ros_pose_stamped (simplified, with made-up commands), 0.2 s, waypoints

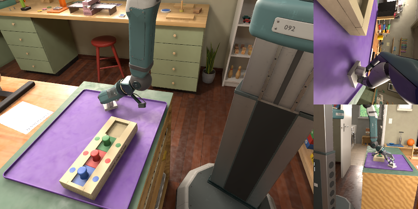R 201 -576 38, -37 -63 -69, 86 -50 0, 2, tips 15 33 124, 16 58 126, 7 43 71. Base. Camera 597 4 568, -60 -48 -64, -61 80 -2
pose: {position: {x: 0.2005, y: -0.5763, z: 0.0377}, orientation: {x: 0.796, y: 0.458, z: -0.344, w: 0.197}}
gripper: {position: 0.0025}
thumb: {thumb_x: 0.0150, thumb_y: 0.0334, thumb_z: 0.1241}
index: {index_x: 0.0159, index_y: 0.0585, index_z: 0.1259}
middle: {middle_x: 0.0066, middle_y: 0.0433, middle_z: 0.0708}
base: {forward: 0.0000, left: 0.0000, turn_left: 0.000}

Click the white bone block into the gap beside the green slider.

pose: {position: {x: 0.2004, y: -0.5766, z: 0.0376}, orientation: {x: 0.823, y: 0.443, z: -0.311, w: 0.172}}
gripper: {position: 0.0000}
thumb: {thumb_x: 0.0157, thumb_y: 0.0392, thumb_z: 0.1228}
index: {index_x: 0.0167, index_y: 0.0526, index_z: 0.1243}
middle: {middle_x: 0.0066, middle_y: 0.0433, middle_z: 0.0697}
